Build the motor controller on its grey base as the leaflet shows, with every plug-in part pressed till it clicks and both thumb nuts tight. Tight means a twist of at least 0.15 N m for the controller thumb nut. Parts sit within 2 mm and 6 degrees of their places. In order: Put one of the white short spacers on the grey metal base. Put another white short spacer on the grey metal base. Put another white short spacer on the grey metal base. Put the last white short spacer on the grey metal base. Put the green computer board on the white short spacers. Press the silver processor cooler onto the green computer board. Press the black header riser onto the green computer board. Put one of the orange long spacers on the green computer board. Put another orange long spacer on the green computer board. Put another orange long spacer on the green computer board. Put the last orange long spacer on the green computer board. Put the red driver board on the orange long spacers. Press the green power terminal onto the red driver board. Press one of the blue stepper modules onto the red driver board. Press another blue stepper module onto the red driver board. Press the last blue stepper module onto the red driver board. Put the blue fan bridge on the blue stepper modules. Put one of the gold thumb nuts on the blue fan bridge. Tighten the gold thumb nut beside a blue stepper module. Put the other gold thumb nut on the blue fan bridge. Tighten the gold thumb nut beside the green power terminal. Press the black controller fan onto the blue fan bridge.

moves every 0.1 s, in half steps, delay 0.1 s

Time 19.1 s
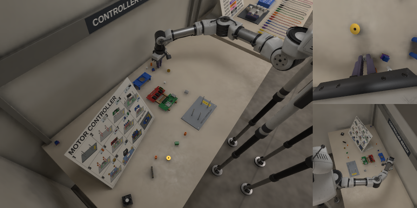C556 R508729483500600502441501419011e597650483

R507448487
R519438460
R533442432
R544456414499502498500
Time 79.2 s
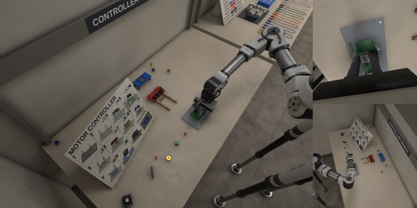C556 R566723387499600500422499563029e638634436

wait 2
R500472500
R500442500500500500495
R500416500
R495404496500496500500
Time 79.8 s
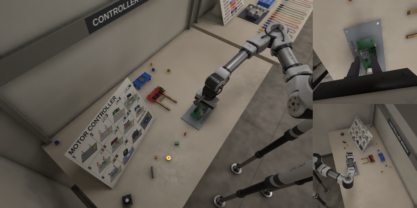C556 R566714387499600501422499563029e639630436

R476418472500488500500
R454446446500482500500
R437478427501480497500
R430502420499478498500
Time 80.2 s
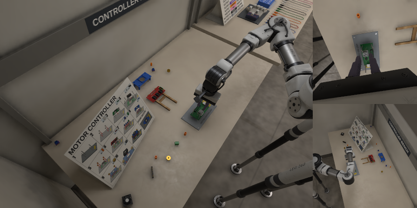C556 R561699381498600501418498557024e634621434

R430512415500478500500
R430512415501478502500
R428512416500478500500
R429512418500480500500
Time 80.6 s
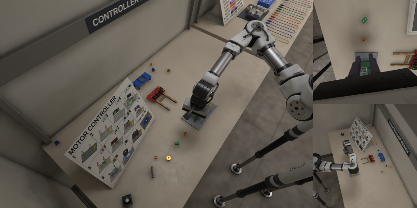C556 R545701360499600501409499540024e608623428

R429512418498480501500
R428512416499478503500
R430512415499478503500
R428510416498478501500
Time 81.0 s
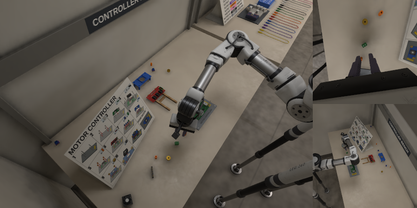C556 R530704341499600501403499525024e586627415

R428510416500478500500
R429512418501478502500
R429514418499478503500
R429516418499480503500
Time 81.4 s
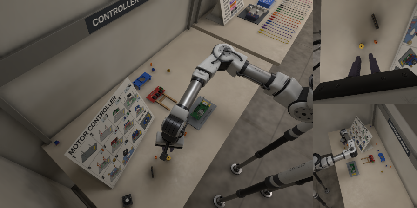C556 R515706322499600500400499509024e569631398

R431526421499480503500
R437538427500478500500
R457546451500480500500
R477546476499486503500
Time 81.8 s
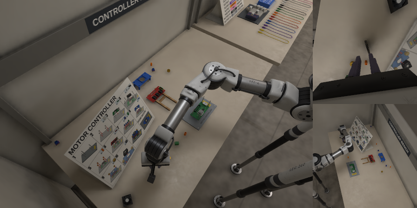C556 R501713305500600500400500493024e559637378

R490528494499492503500
hold
hold
hold
hold
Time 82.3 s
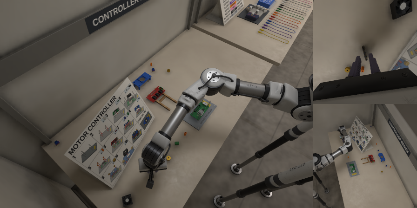C556 R499718304499600500401499488024e557641373

R498522501
R497542504
R499546503
R500536500
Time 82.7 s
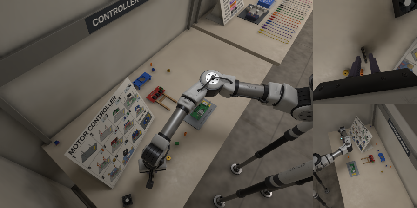C556 R499722304499600500401499488024e557644373

R500518500
hold
hold
R500500500500500500476
hold
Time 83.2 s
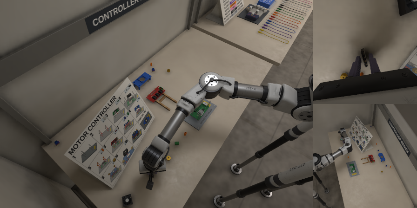C556 R499727304499600500401499488024e557646372

hold
hold
hold
hold
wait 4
